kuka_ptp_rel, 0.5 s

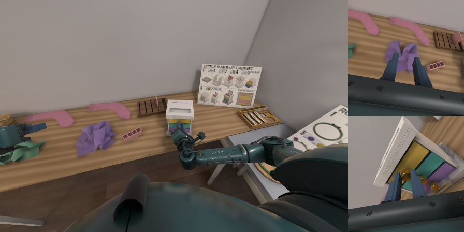R joints 38 38 -86 111 -41 -83 -33, 496 -157 126, 98 -15 -16, -21 -66 -72, 19. L joints 79 95 -83 132 48 -43 -129, 464 355 299, 82 -8 -56, -10 -100 1, 30. Torso joints 456. Base. Head -15 44. Camera 109 -21 588, 70 -19 -69, -26 -97 0

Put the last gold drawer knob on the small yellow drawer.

R: PTP_REL {A1 0.30, A2 -0.03, A3 0.34, A4 -0.72, A5 0.39, A6 0.78, A7 0.13}
R: GRIP(0.1)
